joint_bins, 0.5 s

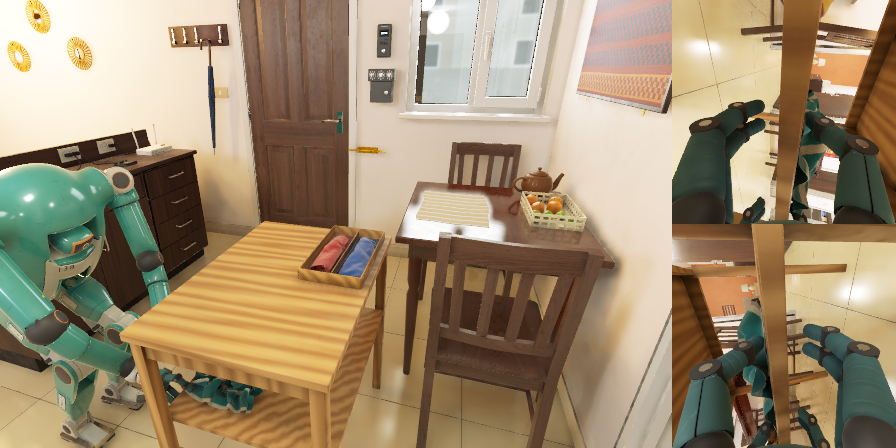R joints 75 18 -112 50 -31 -74 -35, 585 -100 422, 98 -1 -21, -21 -1 -98, 41, tips 0 -30 145, 12 29 146, -12 28 146. L joints 52 6 -42 40 -95 -47 -47, 597 70 421, 98 0 -20, 20 1 98, 42, tips 0 31 146, 12 -29 147, -12 -29 147. Torso joints 291. Base. Camera 1295 -756 1356, -29 87 -39, 95 31 -1

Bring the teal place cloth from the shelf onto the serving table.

125 123 128 117 127 133 132 62 128 128 128 128 128 128 128 128 128 131 126 126 120 126 127 134 83 128 128 128 128 128 128 128 128 128 128 128 128 128
